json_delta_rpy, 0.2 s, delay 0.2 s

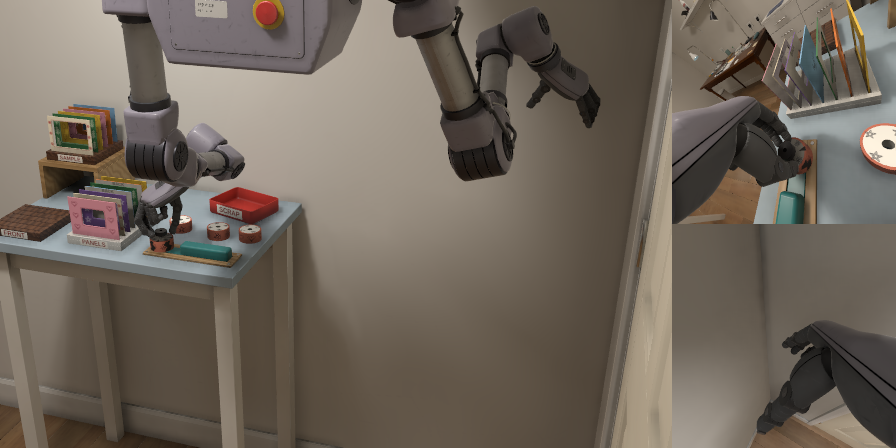R 536 -443 341, 46 15 -87, 13 -99 -10, 96, tips 15 -12 123, 26 105 124, 5 106 125, -16 106 122, -40 102 103. L 309 371 51, 0 -1 -100, 52 -86 0, 31, tips 15 -24 124, 23 -70 125, 5 -70 125, -12 -42 57, -27 -39 52. Base. Camera -1211 -495 816, 88 27 -40, 29 -96 1

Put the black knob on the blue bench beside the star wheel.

{"left": {"position": {"x": -0.9, "y": -0.4, "z": 0.6}, "rotation": {"roll": 0.1, "pitch": 0.2, "yaw": -24.4}, "grip": 0.36, "middle": {"middle_x": 0.0, "middle_y": 1.1, "middle_z": -0.1}, "ring": {"ring_x": 0.1, "ring_y": 1.9, "ring_z": 2.7}, "little": {"little_x": 0.2, "little_y": -1.1, "little_z": 1.4}}}
